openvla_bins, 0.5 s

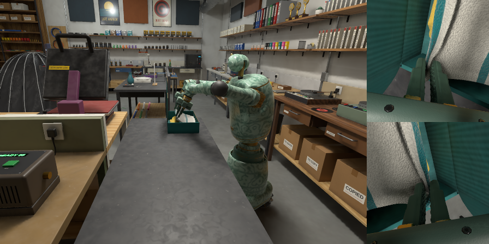R -56 -109 1664, -46 85 24, -88 -42 -22, 8. L -39 -47 1475, -46 86 24, 89 42 20, 9. Base. Camera 1349, 2 -95 -32

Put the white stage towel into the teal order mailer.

114 146 132 127 125 136 19 113 146 133 126 125 136 20 128 128 128
